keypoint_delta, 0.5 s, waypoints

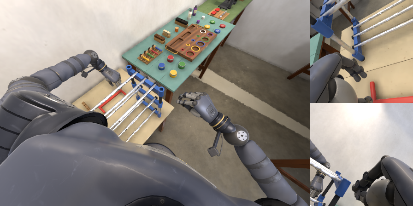R 103 401 214, -64 50 58, -37 -87 34, 0, tips 13 41 124, 24 47 125, 6 51 124, -10 41 61, -21 40 55. L -268 630 449, -6 100 2, -92 -6 39, 36, tips 14 -21 125, 23 -72 126, 6 -73 125, -10 -40 66, -21 -39 60. Base. Head 25 63. Camera 750, 0 89 45, 100 0 0

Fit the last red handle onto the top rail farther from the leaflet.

R500500500t500503499i500502500m500499500r500500500l501501500 L427571471519503514506497477t500500500i500500500m500501501r500500500l500500500 B500500500
